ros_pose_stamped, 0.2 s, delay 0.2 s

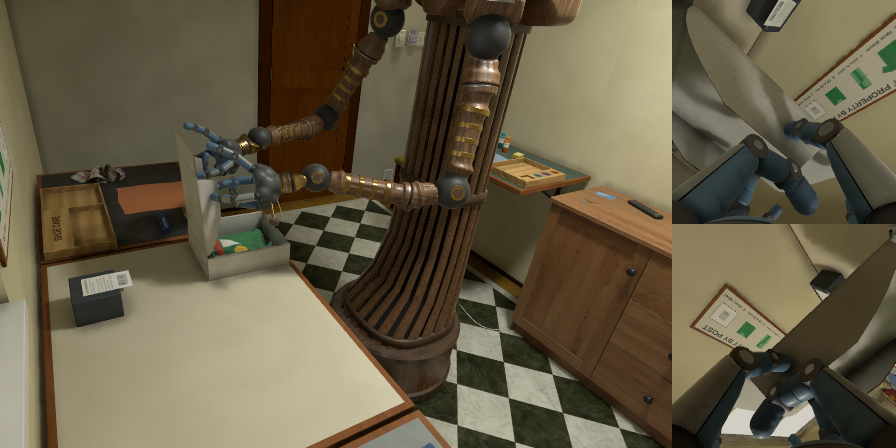R 847 -118 1026, 92 36 -17, -36 93 0, 27, tips 0 -3 173, -26 0 114, 0 44 184, -140 0 161. L 834 78 1027, 94 -30 -18, 31 95 0, 37, tips 0 13 179, -26 0 113, 0 -43 184, -139 0 161. Base. Camera 1173 1208 1568, -49 -74 -47, -86 51 9
right_pose: {position: {x: 0.8465, y: -0.1177, z: 1.0263}, orientation: {x: -0.141, y: 0.752, z: 0.119, w: 0.632}}
right_gripper: {position: 0.0267}
right_thumb: {thumb_x: 0.0000, thumb_y: -0.0027, thumb_z: 0.1734}
right_index: {index_x: -0.0257, index_y: 0.0000, index_z: 0.1137}
right_middle: {middle_x: -0.0003, middle_y: 0.0436, middle_z: 0.1845}
right_ring: {ring_x: -0.1397, ring_y: -0.0001, ring_z: 0.1607}
left_pose: {position: {x: 0.8341, y: 0.0776, z: 1.0267}, orientation: {x: 0.120, y: 0.757, z: -0.100, w: 0.634}}
left_gripper: {position: 0.0365}
left_thumb: {thumb_x: 0.0000, thumb_y: 0.0135, thumb_z: 0.1791}
left_index: {index_x: -0.0257, index_y: 0.0000, index_z: 0.1131}
left_middle: {middle_x: -0.0002, middle_y: -0.0426, middle_z: 0.1843}
left_ring: {ring_x: -0.1386, ring_y: 0.0000, ring_z: 0.1613}
base: {forward: 0.0000, left: 0.0000, turn_left: 0.000}

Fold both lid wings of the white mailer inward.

right_pose: {position: {x: 0.8468, y: -0.1133, z: 1.0259}, orientation: {x: -0.142, y: 0.752, z: 0.120, w: 0.632}}
right_gripper: {position: 0.0355}
right_thumb: {thumb_x: 0.0000, thumb_y: -0.0093, thumb_z: 0.1775}
right_index: {index_x: -0.0251, index_y: 0.0000, index_z: 0.1140}
right_middle: {middle_x: -0.0003, middle_y: 0.0437, middle_z: 0.1845}
right_ring: {ring_x: -0.1392, ring_y: -0.0001, ring_z: 0.1605}
left_pose: {position: {x: 0.8340, y: 0.0741, z: 1.0266}, orientation: {x: 0.121, y: 0.757, z: -0.102, w: 0.634}}
left_gripper: {position: 0.0214}
left_thumb: {thumb_x: 0.0000, thumb_y: -0.0019, thumb_z: 0.1697}
left_index: {index_x: -0.0256, index_y: 0.0000, index_z: 0.1131}
left_middle: {middle_x: -0.0002, middle_y: -0.0422, middle_z: 0.1851}
left_ring: {ring_x: -0.1397, ring_y: 0.0000, ring_z: 0.1604}
base: {forward: 0.0000, left: -0.0001, turn_left: 0.000}
